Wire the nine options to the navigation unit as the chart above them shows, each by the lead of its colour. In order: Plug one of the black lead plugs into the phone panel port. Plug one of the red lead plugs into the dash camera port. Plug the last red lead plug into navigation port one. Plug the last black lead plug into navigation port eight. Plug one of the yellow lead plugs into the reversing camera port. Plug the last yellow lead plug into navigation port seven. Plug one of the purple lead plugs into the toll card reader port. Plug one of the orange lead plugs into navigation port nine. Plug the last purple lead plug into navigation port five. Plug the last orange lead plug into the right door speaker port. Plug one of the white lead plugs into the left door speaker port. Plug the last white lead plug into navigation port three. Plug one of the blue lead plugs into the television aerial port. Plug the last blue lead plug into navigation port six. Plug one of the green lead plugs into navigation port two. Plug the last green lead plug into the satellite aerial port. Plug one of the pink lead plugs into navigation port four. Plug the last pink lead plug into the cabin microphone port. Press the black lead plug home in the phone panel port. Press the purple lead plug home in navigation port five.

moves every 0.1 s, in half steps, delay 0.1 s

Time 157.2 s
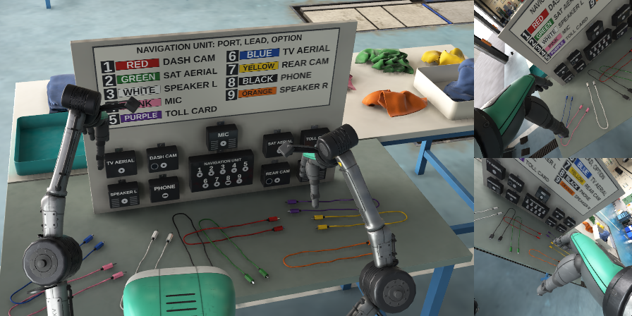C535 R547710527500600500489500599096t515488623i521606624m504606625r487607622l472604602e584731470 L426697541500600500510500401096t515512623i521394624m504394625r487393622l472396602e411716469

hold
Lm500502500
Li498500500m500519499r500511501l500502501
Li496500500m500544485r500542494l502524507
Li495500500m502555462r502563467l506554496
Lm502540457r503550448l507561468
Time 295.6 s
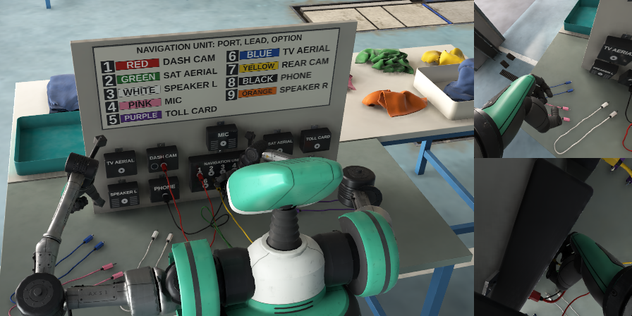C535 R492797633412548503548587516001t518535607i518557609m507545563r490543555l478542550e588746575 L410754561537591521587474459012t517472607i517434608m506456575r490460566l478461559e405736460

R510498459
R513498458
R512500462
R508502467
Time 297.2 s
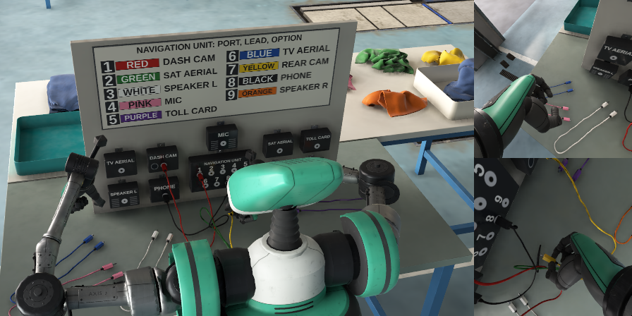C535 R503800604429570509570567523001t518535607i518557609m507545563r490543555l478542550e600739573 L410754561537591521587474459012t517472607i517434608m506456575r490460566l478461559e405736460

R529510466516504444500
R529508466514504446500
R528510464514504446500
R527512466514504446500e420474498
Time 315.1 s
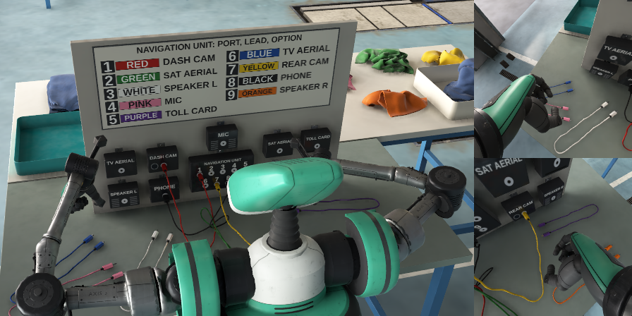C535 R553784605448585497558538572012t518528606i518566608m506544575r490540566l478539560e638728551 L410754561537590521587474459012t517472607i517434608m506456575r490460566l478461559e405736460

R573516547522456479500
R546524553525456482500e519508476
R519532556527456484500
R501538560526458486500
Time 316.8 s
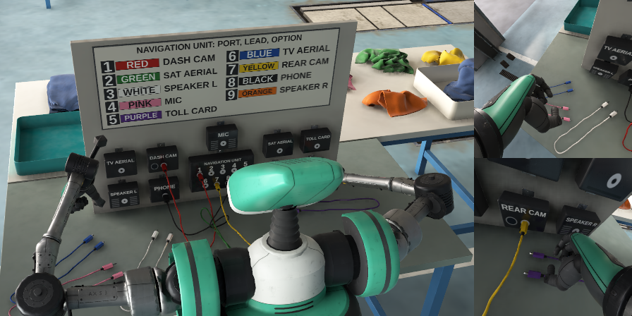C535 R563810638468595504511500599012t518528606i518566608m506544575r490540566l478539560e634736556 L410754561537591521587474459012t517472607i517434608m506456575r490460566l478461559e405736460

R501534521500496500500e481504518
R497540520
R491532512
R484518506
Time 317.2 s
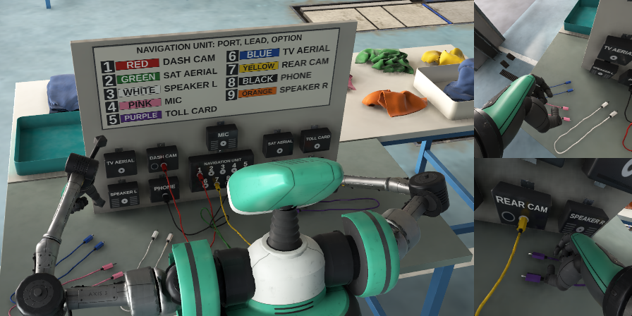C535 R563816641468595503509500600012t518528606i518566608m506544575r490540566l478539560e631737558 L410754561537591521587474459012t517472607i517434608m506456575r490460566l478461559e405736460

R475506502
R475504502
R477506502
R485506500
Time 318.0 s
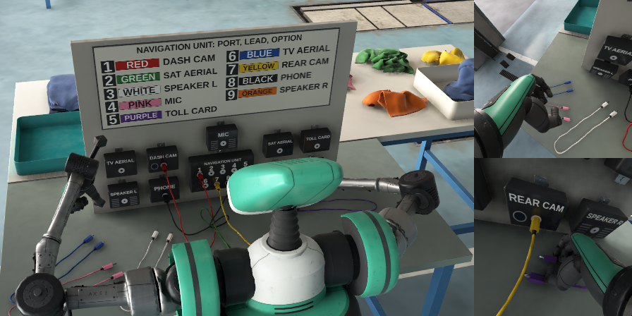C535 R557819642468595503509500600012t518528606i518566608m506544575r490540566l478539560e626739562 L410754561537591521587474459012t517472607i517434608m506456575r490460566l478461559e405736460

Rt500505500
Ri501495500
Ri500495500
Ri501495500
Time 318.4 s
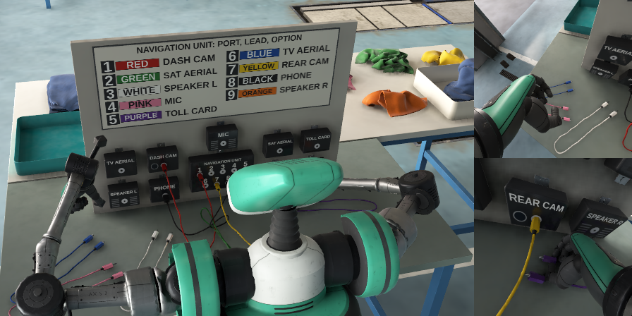C535 R557819642468595503509500600005t517532607i518561608m506544575r490540566l478539560e626739562 L410754561537591521587474459012t517472607i517434608m506456575r490460566l478461559e405736460

Rt500505497i501493497m500500498r500500499l500500499
Rt501514492i503486491m500500497r500500497l501500497
Rt502521488i504481487m500500497
Rt502519490i504483489m500500497r500500497l501501497
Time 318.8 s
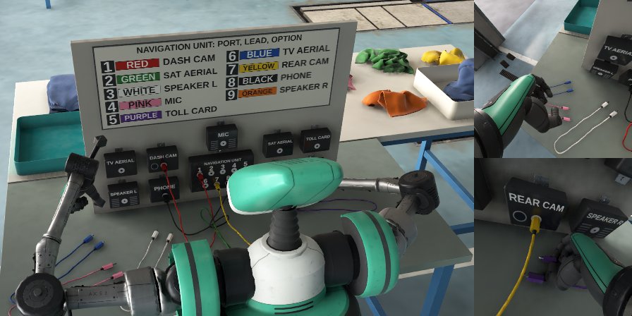C535 R557819642468595503509500600003t518533606i519558607m506544573r490540565l479539559e626739562 L410754561537591521587474459012t517472607i517434608m506456575r490460566l478461559e405736460

Rt502515492i503486492m500500497r500500497l501501497
Rt502517491i503484491m500500497
Rt502519489i504482489m500500497r500500497l500500498
R502500499t502520488i504481488m500500497l500500498
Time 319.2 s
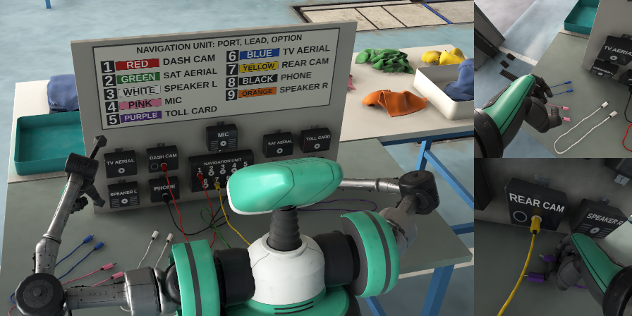C535 R557819642468595503509500600001t518534606i519557607m507544569r490540561l479540555e626739562 L410754560537591521587474459012t517472607i517434608m506456575r490460566l478461559e405736460

R510490486m500500497r500501497l500500498
R519480472m500500497l500501498
R526468461t502519489i504482488m500500497r500501498
R527466457t501516491i503484490r500501498l500501499
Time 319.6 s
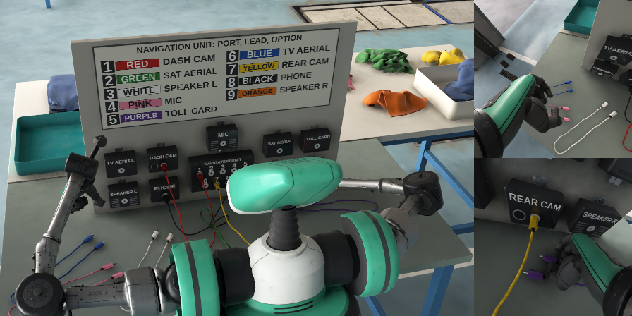C535 R559817639468595503510500600001t518535606i519557608m507544565r490541558l479540552e630738559 L410754561537591521587474459012t517472607i517434608m506456575r490460566l478461559e405736460

R527466457t501514493i503486492m500501498l500501499
R527468457t501516491i503484490r500501499
R524470463t502518489i504483488r499502499
R520476468t502520488i504481487
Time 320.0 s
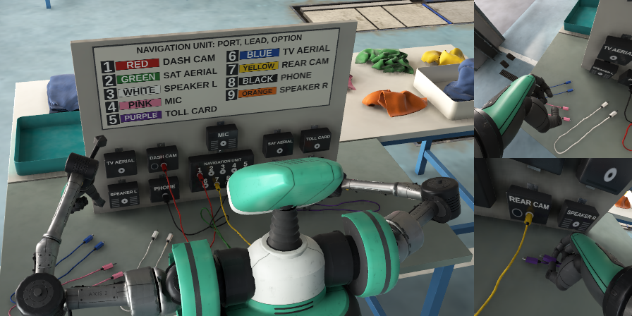C535 R565810631468595504510499600001t518535606i518557608m507545563r490542556l478541551e639736551 L410754561537591521587474459012t517472607i517434608m506456575r490460566l478461559e405736460

R511486482t502521487i504480486
R504496493t502517490i504483489
Rt501512493i502487492m500501499r500501499l500501499
Rt501510495i502490494
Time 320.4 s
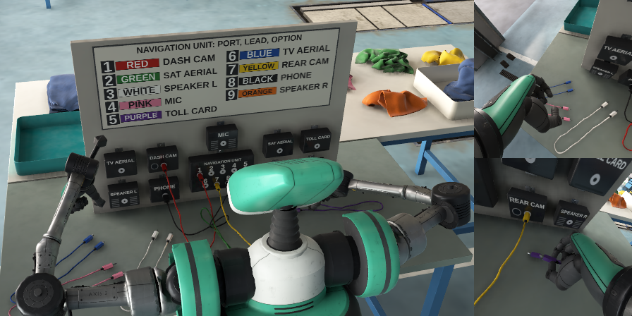C535 R567806626468595503509500600001t518535606i518557608m507545562r490543556l478542551e642736546 L410754560537591521587474459012t517472607i517434608m506456575r490460566l478461559e405736460

hold
Rm500499501
hold
hold
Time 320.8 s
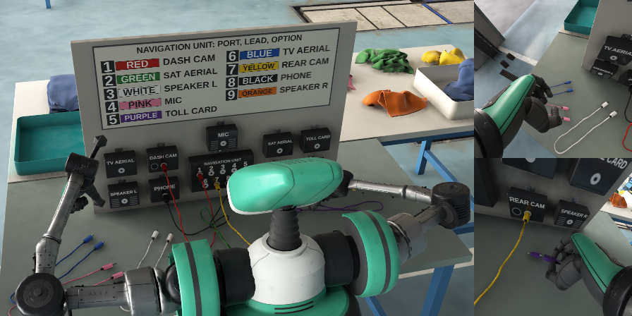C535 R567806626468595503509500600002t518535606i518557608m507546562r490544555l478543550e642736546 L410754561537591521587474459012t517472607i517434608m506456575r490460566l478461559e405736460

R507488479
R514474460498502500500
R519458466496516501500
R518448484489532503500t501512494i503488493r500500501l501499501
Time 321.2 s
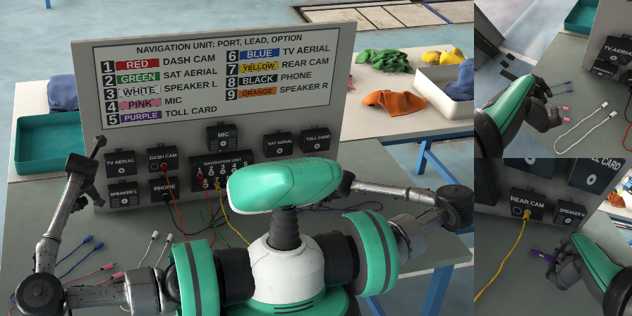C535 R569804622468595503510500599001t518535606i518557608m507545563r490544555l478543550e645736543 L410754561537591521587474459012t517472607i517434608m506456575r490460566l478461559e405736460

R516442502484542504500t501514492i503486491e494480509
R513440514484548506500t501516491i503484490e490474516
R515440516483550508500t501518489i502482488
R515442514483550510500t502520488i504481486
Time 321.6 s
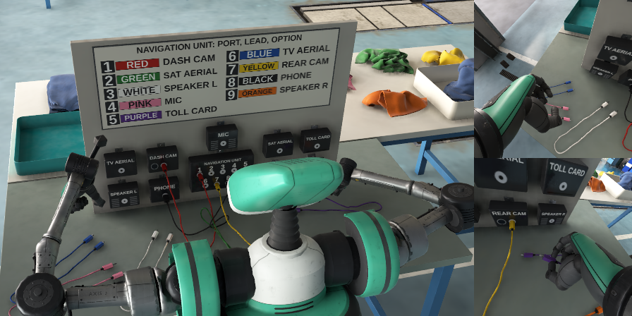C535 R572793622466594504537510593001t518535606i519557609m507545563r490544556l478542551e645733542 L410754561537591521587474459012t517472607i517434608m506456575r490460566l478461559e405736460

R515444512485550511500t502520487i505480485
R515444512485550511500
R515446512487550511500
R518448511488550514500
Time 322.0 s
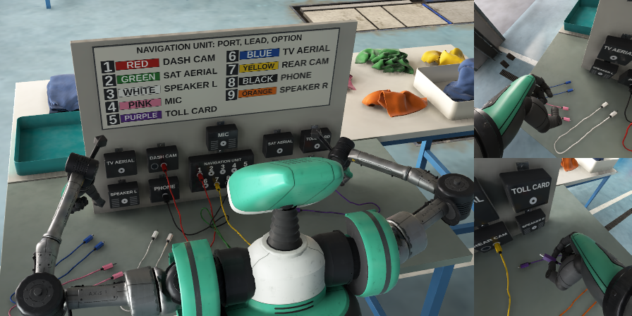C535 R575781624460591507566523572001t518535606i518557609m507545563r490544556l478542551e642729546 L410754561537591521587474459012t517472607i517434608m506456575r490460566l478461559e405736460

R518452509490550516500
R518454511492548516500t501518489i504481486
R514464520492546515500t501514493i503485490m500501499r500500499l500500499e482482514
R508474533495540513500t500509495i502489493l500501499e476480523
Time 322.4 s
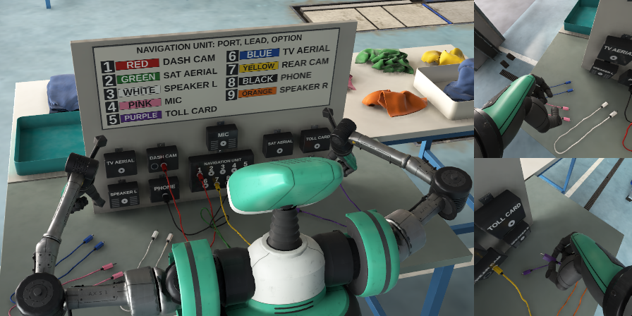C535 R579771627454588516583536542001t518535606i518557609m507545563r490544556l478542551e640726549 L410754561537591521587474459012t517472607i517434608m506456575r490460566l478461559e405736460

R497496553496526507500e467484531
R488516565499512504500t500510495i502488493
R485524560t501513493i503487491m500499501l500499501
R488522548t501515492i503485490
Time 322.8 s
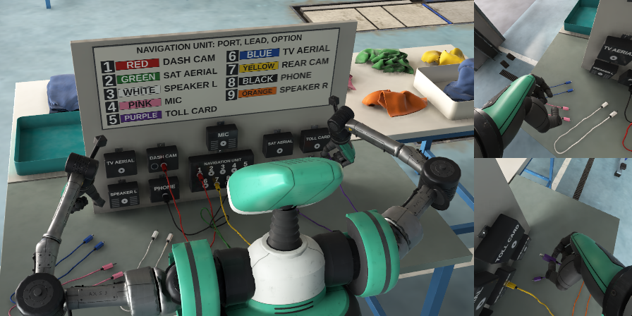C535 R579769638453585523588542523002t518535606i518557609m507546562r490543555l478543550e633723555 L410754561537591521587474459012t517472607i517434608m506456575r490460566l478461559e405736460

R493512527t501517491i504483488
R498504510t501518489i504481486
Rt501517490i503482487
Rt501513493i503486490m500501499l501501499
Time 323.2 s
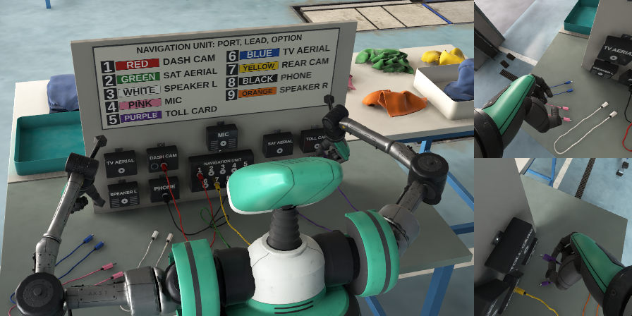C535 R577772644453585523588542523001t518535606i519557609m507545563r490543555l478542551e628724559 L410754561537591521587474459012t517472607i517434608m506456575r490460566l478461559e405736460

Rt500509496i502489493
hold
hold
Rm500499501l500499501
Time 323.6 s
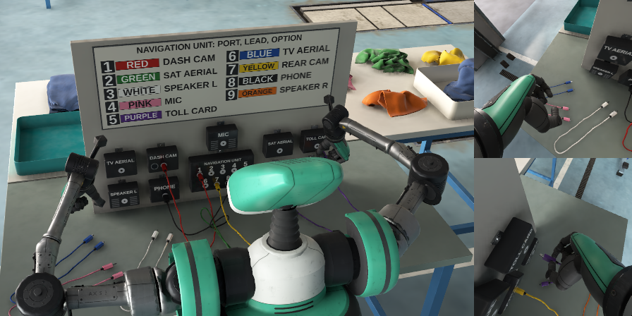C535 R577772644453585523588542523002t518535606i519557609m507546562r490543555l478542550e628724559 L410754561537591521587474459012t517472607i517434608m506456575r490460566l478461559e405736460

R500500500498500500500
R498500508494498499500
R494500515490496498500
R493500521488496497500
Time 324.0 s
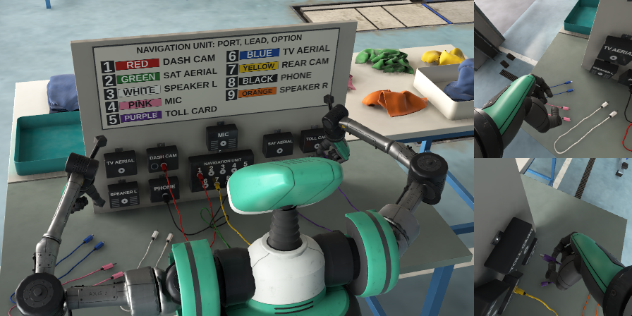C535 R577772645453586521588542523001t518535607i519557609m507545563r490543555l478542551e627723560 L410754561537591521587474459012t517472607i517434608m506456575r490460566l478461559e405736460

R492500523490498498500
R492498523494498499500
R495498521
R497498512
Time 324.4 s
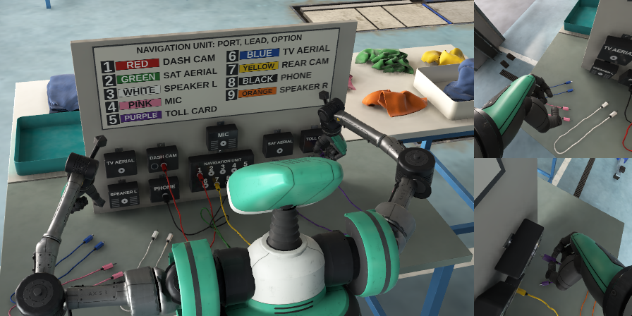C535 R575773649454588514588542522001t518535607i519557609m507545563r490543555l478542551e620723564 L410754561537591521587474459012t517472607i517434608m506456575r490460566l478461559e405736460

hold
R500498500
hold
hold
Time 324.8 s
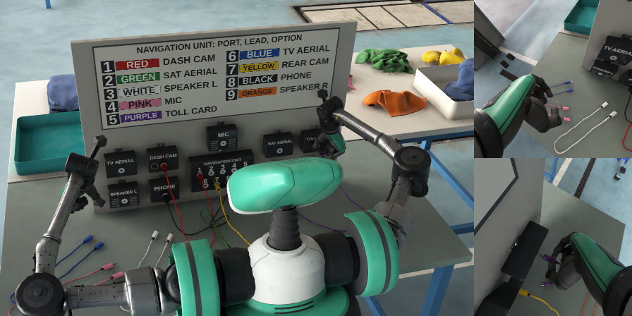C535 R575772651454588514588542522001t518535607i519557609m507545563r490543555l478542551e619723565 L410754561537591521587474459012t517472607i517434608m506456575r490460566l478461559e405736460

R499500504
R498500508500502500500
R496500509
R496500509
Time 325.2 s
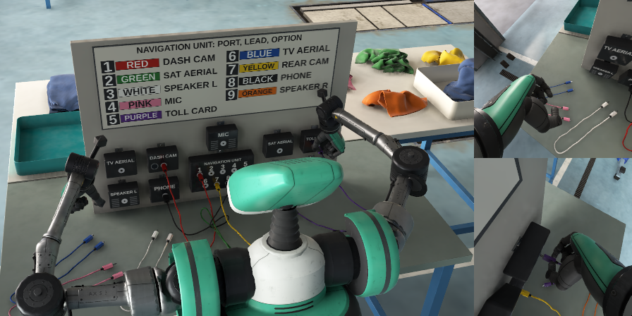C535 R575773652454588515588542521001t518535607i519557609m507545563r490543555l478542551e618723565 L410754561537591521587474459012t517472607i517434608m506456575r490460566l478461559e405736460

R496500509
R495498511t501511494i503487491
R493498511t502513493i503485490
R493498511t503515492i504484488
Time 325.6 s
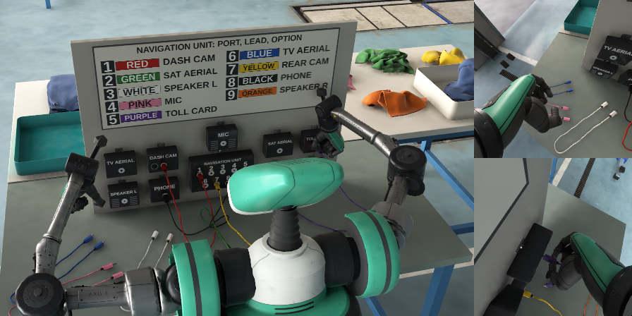C535 R574773653454588515588542521001t517535606i518557609m507545563r490543555l478542551e616723566 L410754560537591521587474459012t517472607i517434608m506456575r490460566l478461559e405736460

R493498511t503517491i504482487
Rt503519489i505480485
R493498511t504520488i505480484
R493496511
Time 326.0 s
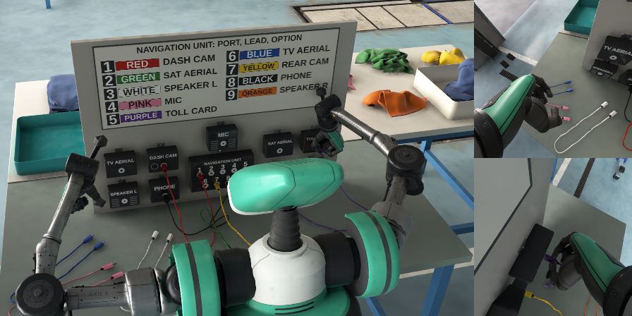C535 R574772654455588515588542521001t517535606i518557609m507545563r490543555l478542551e615723567 L410754560537591521587474459012t517472607i517434608m506456575r490460566l478461559e405736460

R493496513
R493496513500498500500
R491496512
R491496510
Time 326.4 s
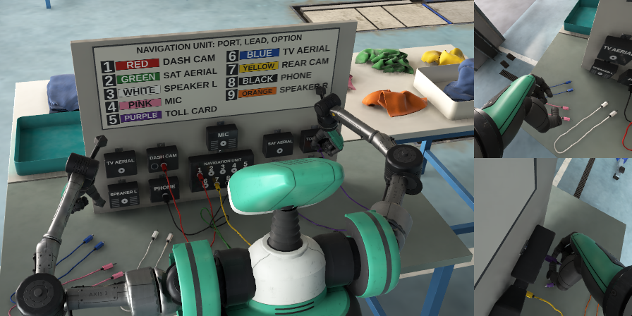C535 R574772655455588514588542521001t516535606i518557609m507545563r490543555l478542551e614723567 L410754560537591521587474459012t517472607i517434608m506456575r490460566l478461559e405736460

R491496510
hold
hold
hold
R491496510
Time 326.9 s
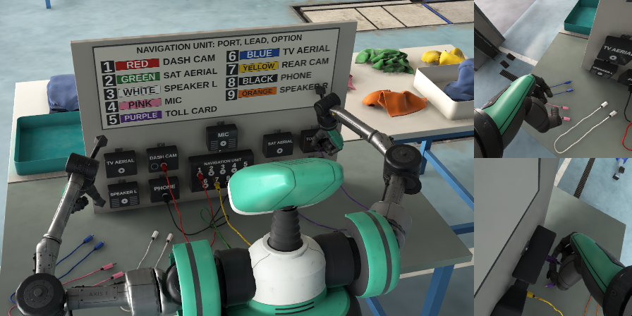C535 R574772655455588514588542521001t516535606i518557609m507545563r490543555l478542551e613723568 L410754560537591521587474459012t517472607i517434608m506456575r490460566l478461559e405736460

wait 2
R494498507
R496498501
R499500498
R500500494t504515492i504483488
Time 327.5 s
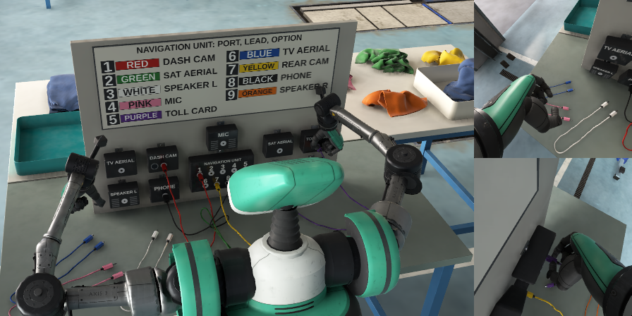C535 R574772655455588514588542521001t517535606i518557609m507545563r490543555l478542551e614723567 L410754560537591521587474459012t517472607i517434608m506456575r490460566l478461559e405736460

Rt500505498i501494497
Rt499500500i500501500
Rt499499500
Rt499498500i500502500
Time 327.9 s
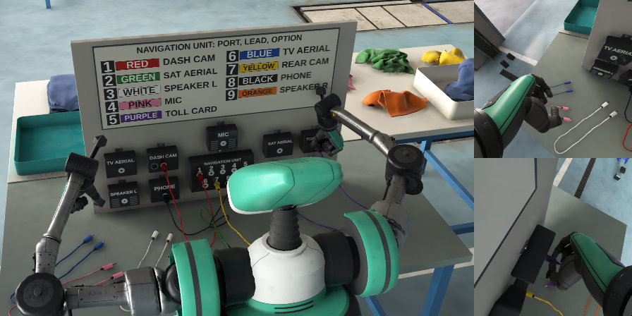C535 R574772654454588514588542522002t517535606i518558609m507545563r490543555l478542551e615723567 L410754561537591521587474459012t517472607i517434608m506456575r490460566l478461559e405736460

R500500498t499497500i499502500
Rt499494501i499507499m500500502r500499501l500499501
Rt500496500m500499506r500497503
Rt501498500i500504499m500498507r500499504l501498505
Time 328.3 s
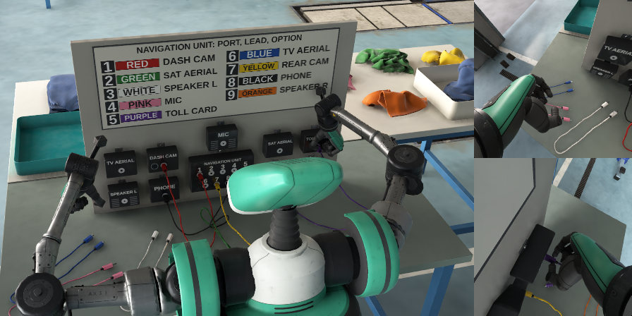C535 R574772654454588514588542522009t516530607i518563608m507545564r490543556l478541551e615723567 L410754561537591521587474459012t517472607i517434608m506456575r490460566l478461559e405736460

Ri500500499m500499507r500500506l501499504
R500498498t501500500i500499500m500500505r500499506
R504498491506504501500m500501504r500500504l501499503
R507498481514508503500r500500502
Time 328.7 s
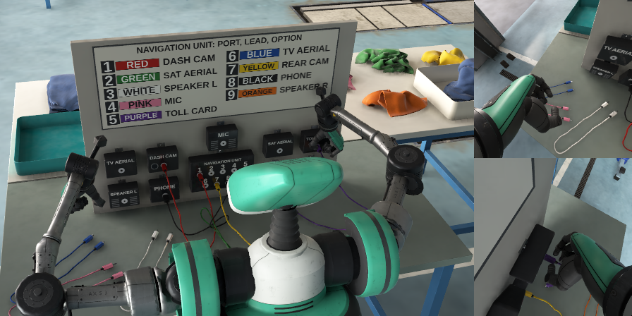C535 R574772654454588514588542522010t517529606i517565608m507543572r490541563l478540555e615723567 L410754561537591521587474459012t517472607i517434608m506456575r490460566l478461559e405736460

R508498475517508504500r500500502l501499502
R509498473519508505500l500500502
R508498475517508504500
R505498481514506503500r500499501
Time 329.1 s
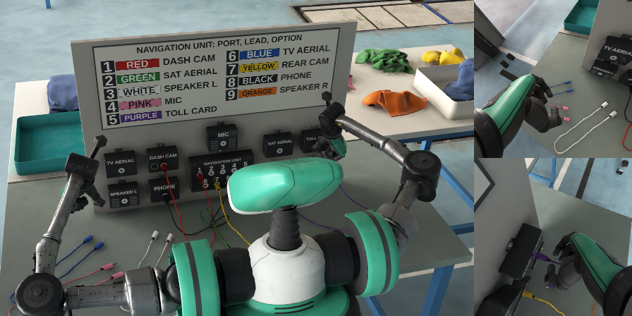C535 R576772649453584529588542521010t517529606i517565608m507544574r490541565l479538559e624724562 L410754561537591521587474459012t517472607i517434608m506456575r490460566l478461559e405736460

R503498488508504502500
hold
hold
hold
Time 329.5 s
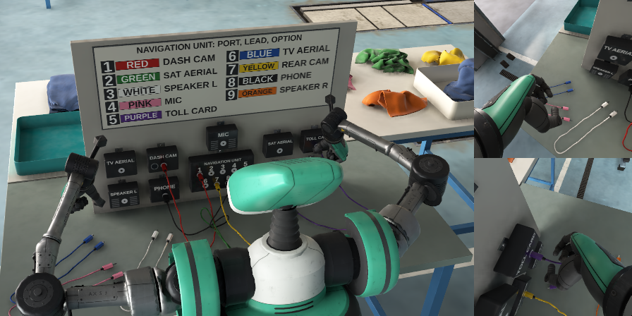C535 R576771647453581534588542521010t517529606i517565608m507544574r490540566l479539559e629724559 L410754561537591521587474459012t517472607i517434608m506456575r490460566l478461559e405736460

R510486476501500496500t500499500i500501500
R519474449501500494500e535492470
R528464431502500492500e542492457
R532462422502502490500t500499500e542496455
